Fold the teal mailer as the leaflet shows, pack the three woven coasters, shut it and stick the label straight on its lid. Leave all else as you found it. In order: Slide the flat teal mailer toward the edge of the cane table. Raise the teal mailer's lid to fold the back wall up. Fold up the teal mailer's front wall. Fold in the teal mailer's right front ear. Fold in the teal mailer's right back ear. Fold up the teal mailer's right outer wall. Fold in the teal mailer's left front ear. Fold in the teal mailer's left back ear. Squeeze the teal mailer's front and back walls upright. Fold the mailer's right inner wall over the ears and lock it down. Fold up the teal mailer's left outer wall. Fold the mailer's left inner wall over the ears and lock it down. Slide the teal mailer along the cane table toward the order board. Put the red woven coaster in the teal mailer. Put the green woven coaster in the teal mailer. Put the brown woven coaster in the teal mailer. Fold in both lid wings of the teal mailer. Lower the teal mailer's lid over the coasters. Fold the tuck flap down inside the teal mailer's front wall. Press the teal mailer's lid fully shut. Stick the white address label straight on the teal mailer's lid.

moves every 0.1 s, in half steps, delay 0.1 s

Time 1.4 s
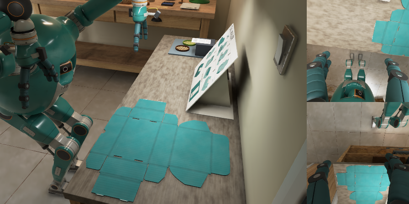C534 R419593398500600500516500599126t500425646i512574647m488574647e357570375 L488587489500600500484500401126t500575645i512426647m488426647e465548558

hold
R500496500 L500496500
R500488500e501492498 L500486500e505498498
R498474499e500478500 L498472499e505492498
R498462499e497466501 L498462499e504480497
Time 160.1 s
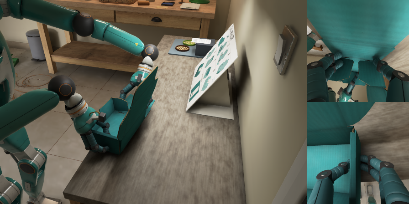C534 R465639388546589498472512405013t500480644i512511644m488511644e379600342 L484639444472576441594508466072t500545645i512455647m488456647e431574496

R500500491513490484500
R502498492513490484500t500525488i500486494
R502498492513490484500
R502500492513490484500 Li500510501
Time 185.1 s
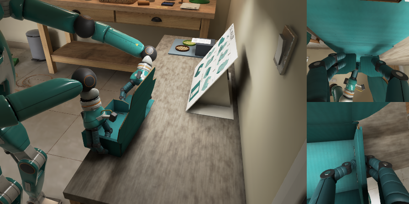C534 R464641387521595475463485408003t500490642i512510646m488510645e394585353 L483636446473561426594500467060t500541646i512463646m488463647e429578504

L501494498512500495500m500498500
L501494498512500495500
Rm500485494 L500494500511500497500
L500494500511500497500
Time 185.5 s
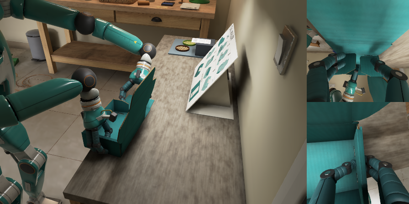C534 R464641387521595475463485408003t500490642i512510646m488510645e394585353 L483636446475568431594500467060t500539646i512463646m488462646e429575508

L500496500514500496500
L501494498514500496500
L501494498511500497500
Rt500519489i500480490 L499494497511500497500
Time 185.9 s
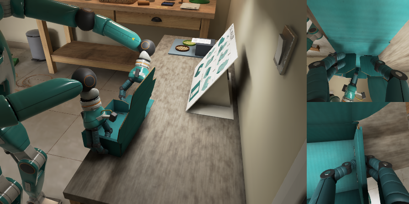C534 R464641387521595475463485408003t500490642i512510646m488510645e394585353 L483634446478575438594500467060t500539646i512462646m488462646e430571511

L499494497512500495500
L501494498512500495500
hold
hold
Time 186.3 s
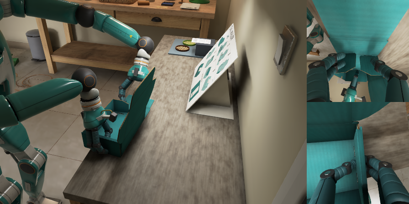C534 R464641387521595475463484408003t500490642i512510646m488510645e394585353 L483633446480580444594500467060t500539646i512462646m488462646e430568512

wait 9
L500500500
hold
L499500497
L496500486505500498500
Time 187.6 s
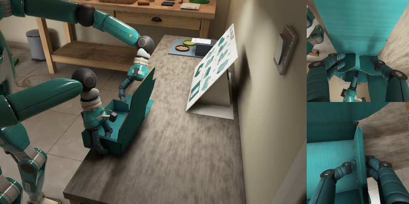C534 R464641387521595475463484408003t500490641i512510646m488510645e394585353 L483633445480581444594500467060t500539646i512462646m488462646e430568512

L493500476508500498500
L491498470509500496500
L491498470509500496500
L491498470509500496500
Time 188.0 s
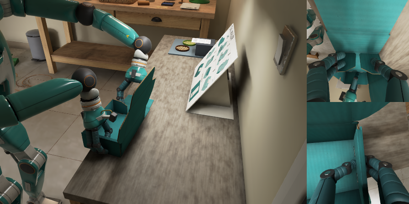C534 R464641387521595475463484408003t500490641i512510646m488510645e394585353 L481633441482584449594500467060t500539646i512462646m488462646e431566511

L489500469509500496500
L489498469509500496500
L489498469509500496500
L489500469509500496500
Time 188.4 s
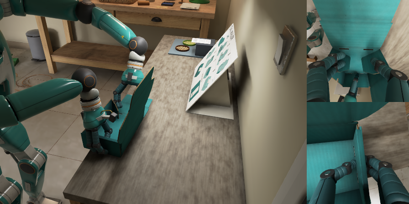C534 R464641387521595475463484409003t500490641i512510646m488511646e394585353 L479633434486588456594499467060t500539646i512462646m488462646e432563507

L491500470509500496500t500503499i500497500m500497500
L495500479m500496500
L498500490t500505499i500496500m500494500
Lt500507500i500495500m500493500
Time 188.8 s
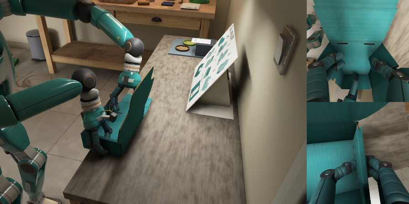C534 R464641387521595475463484408003t500490641i512510646m488511646e394585353 L478633430487590459594498467063t500541645i512460646m488460646e433562504

L499500497m500493500
Lt500509500i500495500m500491500
L501500498m500492500
L501502498t500510500i500494500m500489500
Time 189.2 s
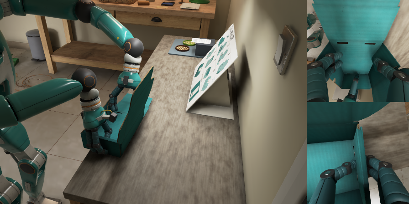C534 R464641387521595475463484409003t500490641i512510646m488511646e394585353 L477633430487590459594498467076t500548645i512455646m488453647e433562504

L501500498t500509500m500491499
Ri500479489m500485494 L499500497t500511500i500494500m500489499
hold
Lm500493499
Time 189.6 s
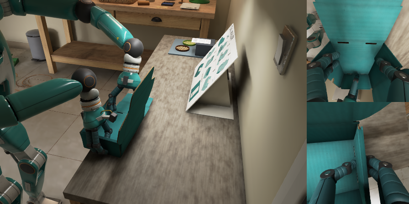C534 R464641387521595475463484409003t500491641i512510646m488511646e394585353 L477633429487590459594498467088t500554646i512449647m488446647e433562504

Lt500508499
Lt500508498
hold
Lt500509498m500494498
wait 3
L500492496
L499484493503498499500t500512498i500496500m500488498
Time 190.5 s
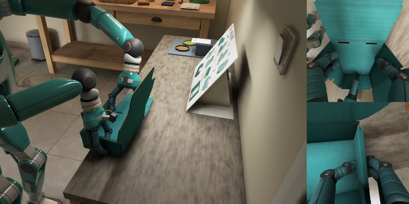C534 R464641387521595475463484409003t500491641i512510646m488511646e394585353 L477633429487590459594498466089t500554645i512448647m488448647e433562504

L499486493t500513498i500495500m500487498
L501494494i500496500m500486498
Lt500514498m500486497
L500500496t500515498m500486497
Lt500516498i500497500m500486497
